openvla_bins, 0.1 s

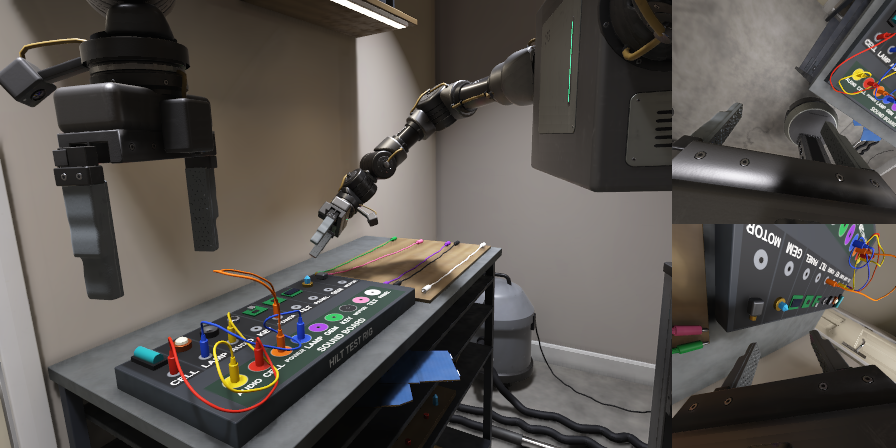R -49 53 1042, -53 73 -42, 8 -45 -89, 70. L -133 24 331, 5 98 19, 25 -20 95, 110. Base. Camera 364, -5 -98 -19

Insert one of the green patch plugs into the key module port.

128 128 142 139 107 139 162 128 128 128 128 128 128 255 128 128 128
